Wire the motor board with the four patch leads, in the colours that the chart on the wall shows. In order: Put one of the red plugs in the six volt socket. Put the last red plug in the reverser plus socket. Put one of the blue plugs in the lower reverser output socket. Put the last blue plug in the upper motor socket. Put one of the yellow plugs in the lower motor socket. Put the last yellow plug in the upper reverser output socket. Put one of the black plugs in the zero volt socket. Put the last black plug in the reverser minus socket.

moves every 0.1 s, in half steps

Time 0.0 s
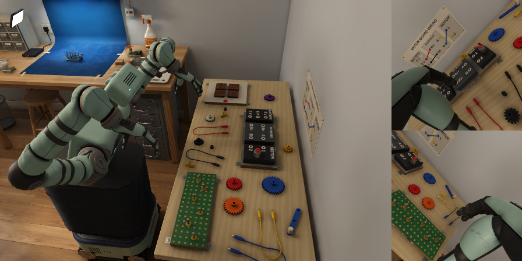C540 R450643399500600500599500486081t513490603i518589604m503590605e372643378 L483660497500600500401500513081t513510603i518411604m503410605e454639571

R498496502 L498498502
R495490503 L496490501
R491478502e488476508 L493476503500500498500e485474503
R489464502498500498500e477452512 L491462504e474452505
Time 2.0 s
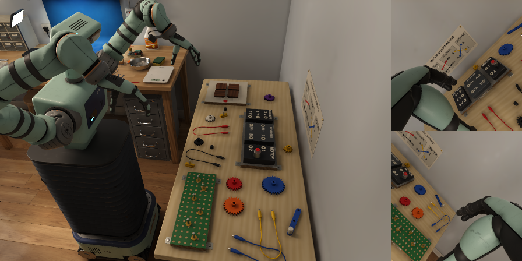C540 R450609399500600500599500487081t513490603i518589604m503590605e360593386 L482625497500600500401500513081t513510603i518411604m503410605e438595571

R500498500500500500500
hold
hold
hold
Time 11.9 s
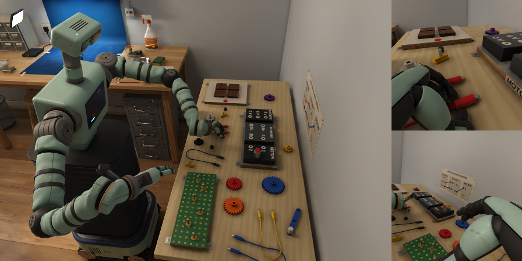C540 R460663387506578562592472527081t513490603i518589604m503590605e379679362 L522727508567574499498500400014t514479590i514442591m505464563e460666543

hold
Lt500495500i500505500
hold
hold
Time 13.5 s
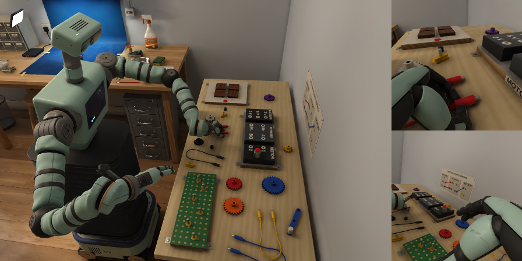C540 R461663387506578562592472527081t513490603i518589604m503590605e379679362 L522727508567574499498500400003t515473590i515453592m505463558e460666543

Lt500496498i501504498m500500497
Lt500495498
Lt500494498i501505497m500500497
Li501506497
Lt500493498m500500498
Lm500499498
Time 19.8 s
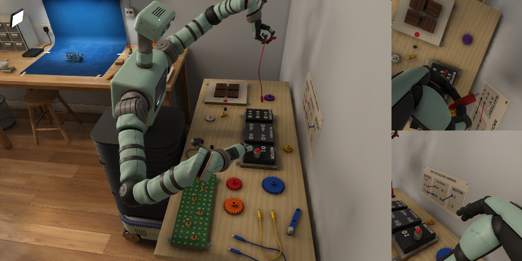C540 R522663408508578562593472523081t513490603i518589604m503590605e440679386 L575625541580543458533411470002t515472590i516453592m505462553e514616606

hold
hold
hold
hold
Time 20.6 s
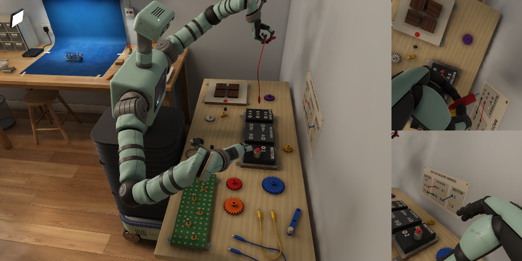C540 R522663408508578562593472523081t513490603i518589604m503590605e440679386 L575625541580543458533410470002t515472590i516453592m505462553e514616606

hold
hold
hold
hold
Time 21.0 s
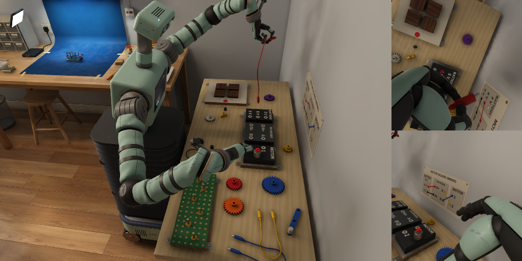C540 R522663408508578562593472523081t513490603i518589604m503590605e440679386 L575625541580543458533411470002t515472590i516453592m505462553e514616606

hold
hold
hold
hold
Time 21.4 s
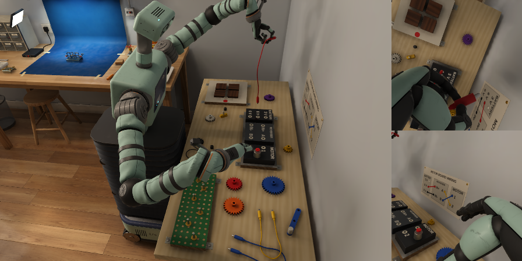C540 R522663408508578562593472523081t513490603i518589604m503590605e440679386 L575625541580543458533411470002t515472590i516453592m505462553e514616606

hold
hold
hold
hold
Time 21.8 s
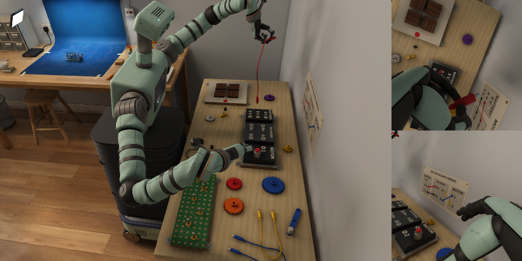C540 R522663408508578562593472523081t513490603i518589604m503590605e440679386 L575625541580543458533411470002t515472590i516453592m505462553e514616606

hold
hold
L479496494495496505500
L458496483489492512500
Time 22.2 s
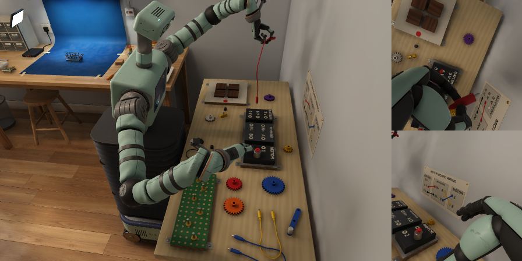C540 R522663408508578562593472523081t513490603i518589604m503590605e440679386 L573625540580544458535411472002t515472590i516453592m505462553e514616606

L436496473482490517500
L419496465477488522500t500494498i501506497
L414496462476486526500t500493497i501507496
L414496460476484528500t501492496i502508495
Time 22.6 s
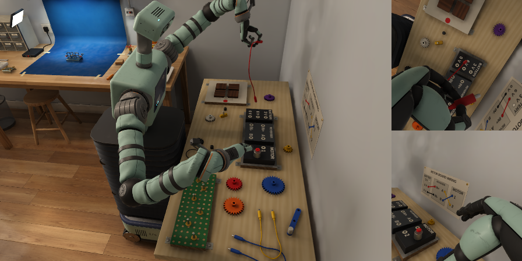C540 R522663408508578562593472523081t513490603i518589604m503590605e440679386 L557625533577550459550414489002t515472590i516453592m505462553e511612607

L414496460476484528500t501491496i501509495
L414496460474486525500t502490495i502510494
L412496462474486525500i501511494
L412498462474486527500i502510494
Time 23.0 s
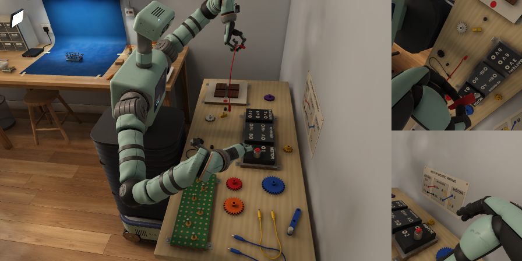C540 R522663408508578562593472523081t513490603i518589604m503590605e440679386 L539625523571556458565425511002t515472590i515453591m505462553e510609607

L418500463474486527500
L423506466476486526500e495496505
L433516470476486526500
L440526475474486527500
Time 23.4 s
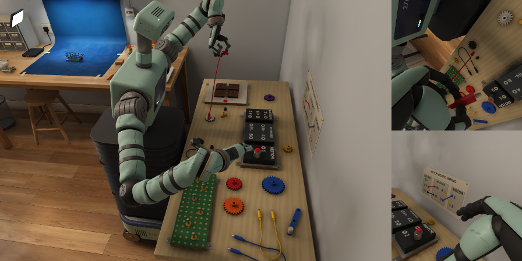C540 R522663408508578562593472523081t513490603i518589604m503590605e440679386 L522627515565561456576443532002t515472590i518454592m505462553e508608608

L451540482474486527500
L464552487474486525500
L477566491474486525500
L485576495474486525500
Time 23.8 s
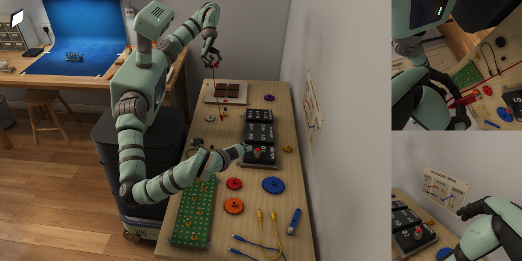C540 R522663408508578562593472523081t513490603i518589604m503590605e440679386 L514640511558565451580466550002t515472590i518454592m505462553e509616613

L496582501476486526500e499554533
L505584505479486524500e497554534
L517580508480488520500
L529574510482490517500t502490495i499509494
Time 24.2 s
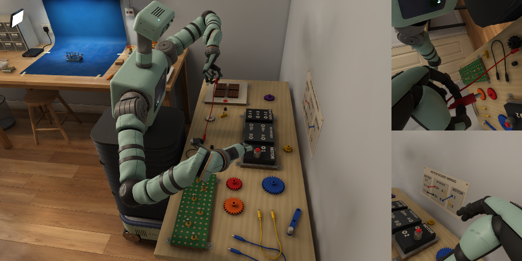C540 R522663408508578562593472523081t513490603i518589604m503590605e440679386 L515658511552566446578490562002t515472590i518454592m505462553e509628621

L541570510487492514500t502494497i498506496
L554562513490494510500t502495498i498505497
L568554516493496507500
L578548518497496504500
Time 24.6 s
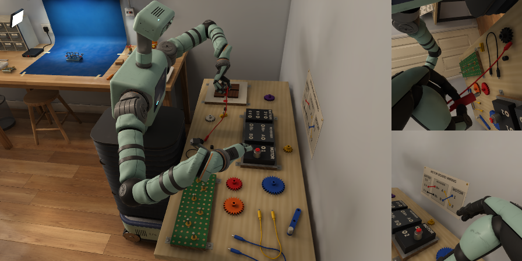C540 R522663408508578562593472523081t513490603i518589604m503590605e440679386 L527673514549565442575502566002t516473590i516453591m505462553e509642624

L586544518i501505498e512544490
L590540518t501493497i501506497e513542488
L588538518t501492496i501507496e516542483
L582538517t501491496i501508496e517542479
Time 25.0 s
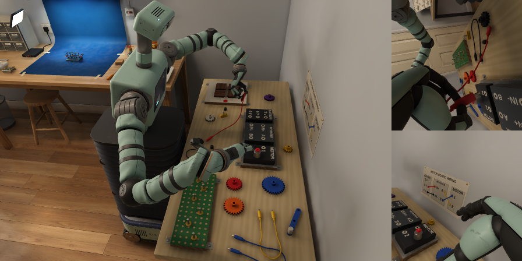C540 R522663408508578562593472523081t513490603i518589604m503590605e440679386 L547683517549566442575503566002t516472590i515453592m505462553e512652622

L572540517t501490495i502509495e515540477
L560540514t501489495i502510494e513534478
L545544511e513534478
L535544507e510534480
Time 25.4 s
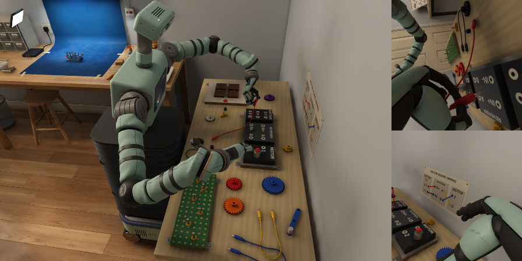C540 R522663408508578562593472523081t513490603i518589604m503590605e440679386 L561693520549566443575503566002t516472590i517453592m505462553e514660617

L522544504t501491496i500509495e506530483
L509544504t501490495i500510494e500528488
L502538502t501493497i499507496e500524492
L498526502t501496498i499505497e501518494
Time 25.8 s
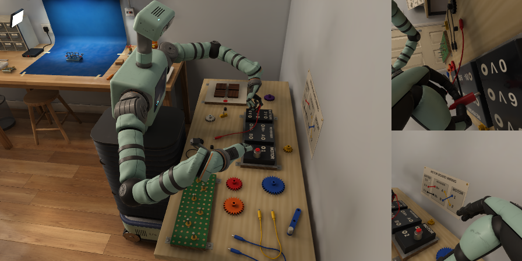C540 R522663408508578562593472523081t513490603i518589604m503590605e440679386 L565703521549566443575502567002t516472590i517453592m505462553e515666615

L498512502e501510496
L500502502i501504498e501504496
Le501502496
L498496502
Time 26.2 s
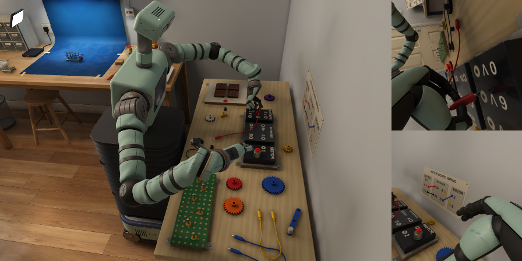C540 R522663408508578562593472523081t513490603i518589604m503590605e440679386 L565706521549566443574502567003t516473590i515453592m505462553e515667615

hold
hold
L503500496497504493500
L506502493494506489500
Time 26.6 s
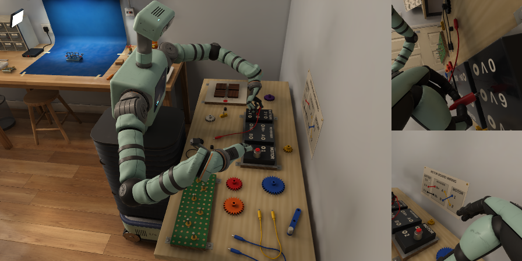C540 R522663408508578562593472523081t513490603i518589604m503590605e440679386 L565706520550563441576501565003t516473590i516453592m505462553e515668614

L503504495496504491500
L500504500
L498504502
L498504502
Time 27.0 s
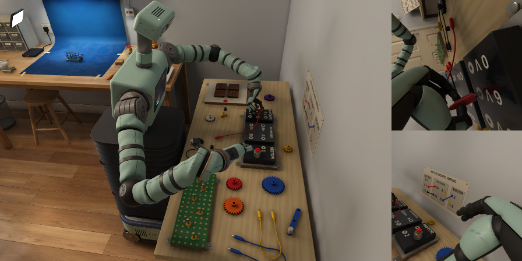C540 R522663408508578562593472523081t513490603i518589604m503590605e440679386 L566707519551561440576499565003t516473590i516453592m505462553e514670614

L497502504
L494502507
Lt501494498i501506497
L497500505t501493497i501507496
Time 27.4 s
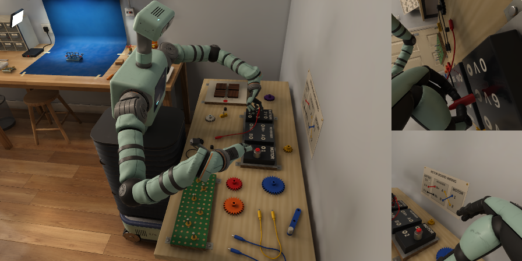C540 R522663408508578562593472523081t513490603i518589604m503590605e440679386 L565708520551561440576499565002t516472590i516453592m505462553e514671614

L499500506t501492497i501508496
Lt501491496i502509495
Lt501490496
Lt501489495i502510494
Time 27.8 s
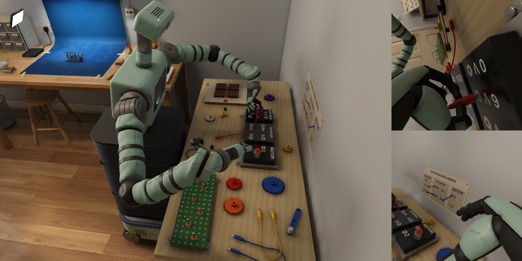C540 R522663408508578562593472523081t513490603i518589604m503590605e440679386 L565708520551561440576499564002t515472590i519452593m505462553e514671614

Li499512492
hold
Lt502492497i501509494
Lt502493497
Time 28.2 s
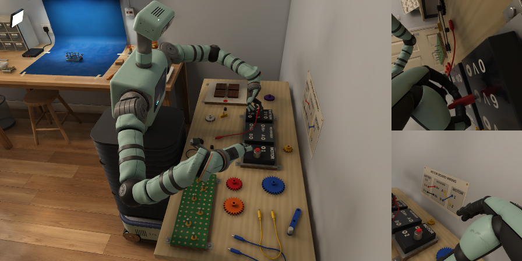C540 R522663408508578562593472523081t513490603i518589604m503590605e440679386 L565708521551561440576499565002t515472590i516453592m505462553e514671614

Lt502492497i500510494
Lt502495498i501506496
Lt502496498i501505497
L498500502t502493497i501508496
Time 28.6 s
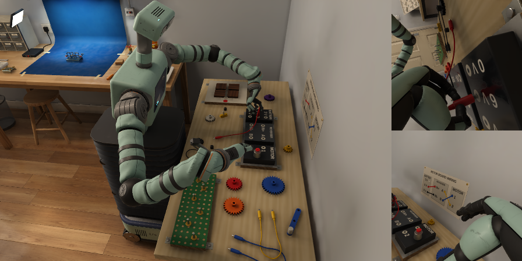C540 R522663408508578562593472523081t513490603i518589604m503590605e440679386 L565708521551561440576499565002t515472590i515453592m505462553e514671614

L499502504t502490496i502510494
L499506504t502489495i502511493
L501512504t503487494i503513492
L505518507t503485492i503516489
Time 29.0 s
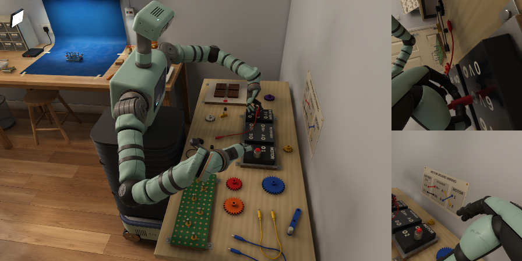C540 R522663408508578562593472523081t513490603i518589604m503590605e440679386 L565710521551561440576499565002t515471590i516452592m505462553e513672614

L509520508t503483491i503518487
L507520507t503482490i505519485
Lt503481489i505521483
L503508507
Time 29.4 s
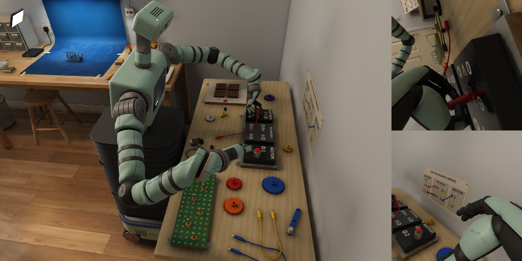C540 R521663408508578562593472523081t513490603i518589604m503590605e440679386 L566711521551561440576500565000t515470589i515451592m505462553e513673613

L501498506
L499496506
L499496504
Lt502481488
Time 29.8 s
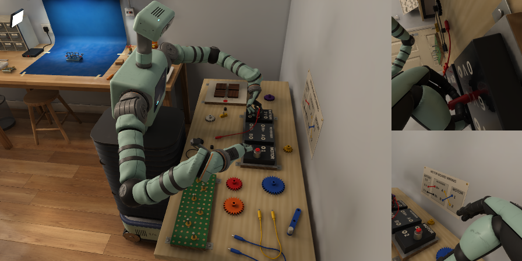C540 R522663408508578562593472523081t513490603i518589604m503590605e440679386 L566711521551561440576499565000t515470589i515451593m505462553e513673614

hold
hold
L495496503t502483489i505521485
L494494501t502484490i505520486e504492499
L494494499i505519486
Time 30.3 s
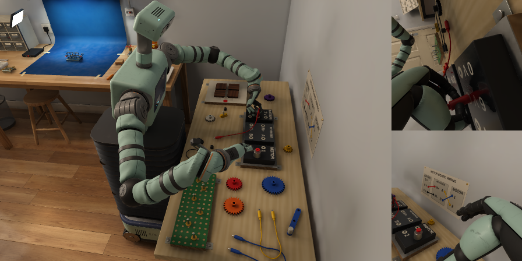C540 R522663408508578562593472523081t513490603i518589604m503590605e440679386 L566711521551561440576499565000t515470590i515452593m505462553e513672614

Lt501486491i504517488
L498504502t501487493i503515490
L499514504t501487492
L499514504t501488494i503513491
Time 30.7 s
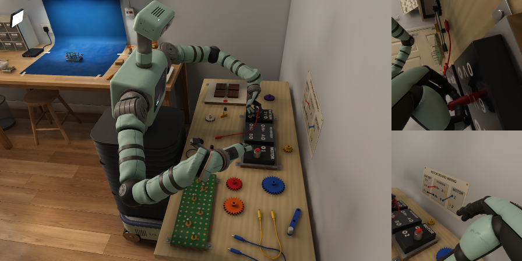C540 R522663408508578562593472523081t513490603i518589604m503590605e440679386 L565712521552561440576499565001t514470589i516452593m505462553e513673614

Lt503487493i503515490
L500502502t503485492i503516489
L498494502t504485492
L496494501
